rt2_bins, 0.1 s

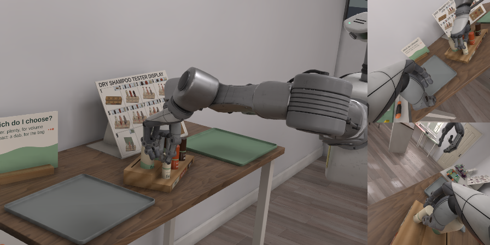R 619 116 936, 0 2 -100, -13 99 1, 18, tips 16 32 134, 27 67 135, 7 67 135, -11 47 60. L 501 398 1053, 0 0 -100, -97 25 1, 31, tips 15 -27 134, 26 -74 135, 7 -74 135, -11 -44 71. Base. Camera -22 1462 1497, 39 -88 -28, -90 -42 7

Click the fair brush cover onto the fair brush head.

0 128 128 130 128 128 128 246 128 130 127 128 127 128 128 127 128 128 128 128 128 128 128 128 128 128 179 128 128 128 128 128 128 128 128 128 128 128 128 128 128 128
